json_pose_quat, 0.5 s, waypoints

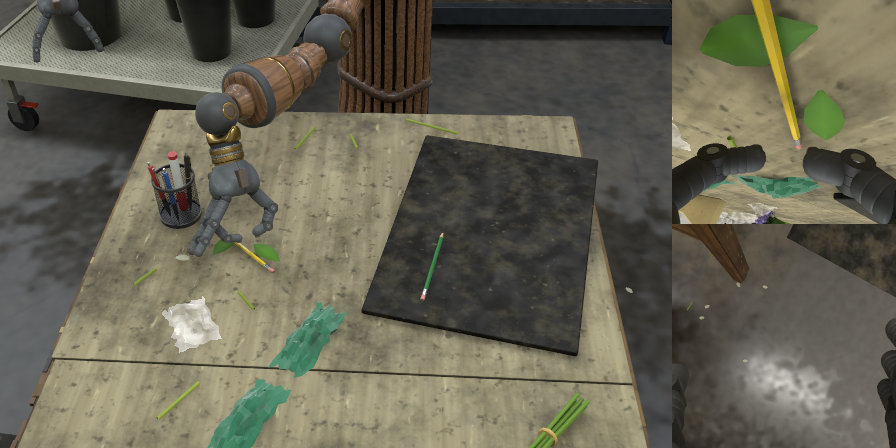R 692 -248 949, 19 31 -93, 95 -31 9, 126, tips 0 -75 145, 23 74 147, 0 74 147, -23 74 147. L 741 566 919, 19 52 -84, -98 16 -12, 22, tips 0 21 129, 23 -101 131, 0 -19 130, -23 -103 129. Camera 1282 1516 1927, -46 -58 -67, -76 64 -4
{"right": {"position": [0.692, -0.248, 0.949], "rotation": [0.069, -0.791, -0.584, -0.168], "gripper": 0.126, "thumb": [0.000, -0.075, 0.145], "index": [0.023, 0.074, 0.147], "middle": [0.000, 0.074, 0.147], "ring": [-0.023, 0.074, 0.147]}, "left": {"position": [0.741, 0.566, 0.919], "rotation": [0.251, -0.632, 0.720, 0.138], "gripper": 0.022, "thumb": [0.000, 0.021, 0.129], "index": [0.023, -0.101, 0.131], "middle": [0.000, -0.019, 0.130], "ring": [-0.023, -0.103, 0.129]}}

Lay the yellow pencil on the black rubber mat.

{"right": {"position": [0.691, -0.247, 0.949]}, "left": {"position": [0.740, 0.568, 0.918], "rotation": [0.257, -0.635, 0.717, 0.133], "thumb": [0.000, 0.020, 0.129], "index": [0.023, -0.104, 0.128], "ring": [-0.023, -0.102, 0.130]}}
